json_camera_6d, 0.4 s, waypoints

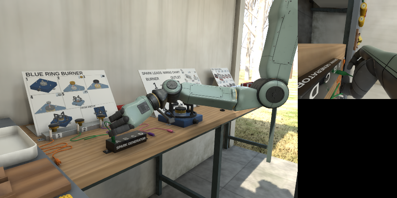R -128 116 676, -81 50 30, -28 12 -95, 12, tips 23 34 129, 24 76 131, 8 53 79, -13 50 71. Camera 1152, 0 -99 -17
{"arm": {"position": [-0.128, 0.116, 0.676], "rotation": [0.510, 0.859, -0.045, -0.282, 0.118, -0.952], "gripper": 0.012, "thumb": [0.023, 0.034, 0.129], "index": [0.024, 0.076, 0.131], "middle": [0.008, 0.053, 0.079], "ring": [-0.013, 0.050, 0.071]}}

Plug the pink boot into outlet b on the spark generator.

{"arm": {"position": [-0.063, 0.092, 0.706], "rotation": [0.739, 0.578, -0.346, -0.447, 0.036, -0.894], "gripper": 0.012, "thumb": [0.022, 0.035, 0.129], "index": [0.023, 0.078, 0.130], "middle": [0.008, 0.053, 0.089], "ring": [-0.013, 0.049, 0.079]}}
